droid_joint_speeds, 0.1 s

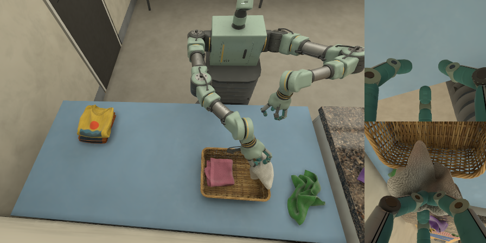R joints 99 -1 -91 39 -93 80 46, 689 89 988, 23 47 -86, -87 49 3, 4, tips 0 -2 145, 1 7 146, -19 8 144. L joints 116 40 -101 113 -104 106 -42, 435 176 989, 0 0 -100, 18 -98 0, 41, tips 0 29 147, 25 -14 147, -24 -14 147. Torso joints 280. Base. Camera 978 -167 1835, -49 -10 -87, -8 99 -7

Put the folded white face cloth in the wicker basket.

[0.05, 0.01, -0.01, -0.05, 0.02, 0.09, -0.09, 0.75, 0.000, 0.000, 0.000, 0.000, 0.000, 0.000, 0.000, 0.000, 0.000, 0.00, 0.00, 0.00, 0.00, 0.00, 0.00, 0.00, 0.71, 0.000, 0.000, 0.000, 0.000, 0.000, 0.000, 0.000, 0.000, 0.000, 0.000, 0.000, 0.000, 0.00]
